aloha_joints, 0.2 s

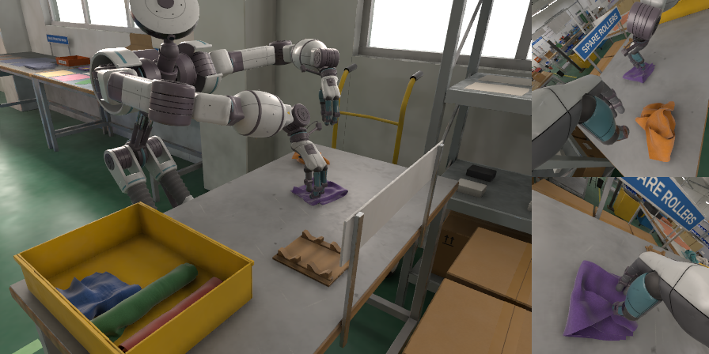R joints 125 17 -106 96 57 -88 112, 784 55 874, 0 -1 -100, 88 -47 1, 25, tips 21 35 153, 30 81 154, 6 81 154. L joints 147 82 -111 116 100 -57 -8, 636 378 1024, -1 0 -100, -77 64 0, 30, tips 22 -33 153, 30 -83 154, 6 -83 154. Torso joints 385. Base. Camera 1386 -961 1465, -56 71 -42, 78 62 1
[2.567, 1.437, -1.933, 2.027, 1.750, -0.988, -0.133, 0.25, 0.022, -0.033, 0.153, 0.030, -0.083, 0.154, 0.006, -0.083, 0.154, 2.180, 0.295, -1.849, 1.674, 0.992, -1.532, 1.950, 0.21, 0.021, 0.035, 0.153, 0.030, 0.081, 0.154, 0.006, 0.081, 0.154, 0.385, 0.000, 0.000, 0.000]

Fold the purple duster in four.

[2.567, 1.435, -1.934, 2.025, 1.751, -0.988, -0.134, 0.25, 0.022, -0.033, 0.153, 0.030, -0.083, 0.154, 0.006, -0.084, 0.154, 2.176, 0.293, -1.854, 1.677, 0.985, -1.533, 1.955, 0.24, 0.022, 0.033, 0.153, 0.030, 0.083, 0.154, 0.006, 0.083, 0.154, 0.385, 0.000, 0.000, 0.000]
